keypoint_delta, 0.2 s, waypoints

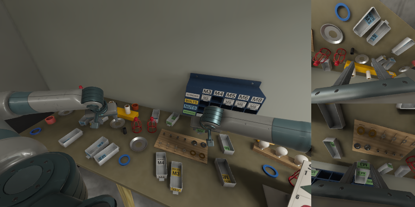R 248 502 487, 16 81 56, -96 0 28, 51. L -259 464 515, -11 87 49, -97 1 -23, 68. Base. Head 38 34. Camera 630, 0 56 83, 100 0 0

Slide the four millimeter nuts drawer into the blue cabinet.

R500500500489500502510500496 L476509526466500432424500511 B500500500
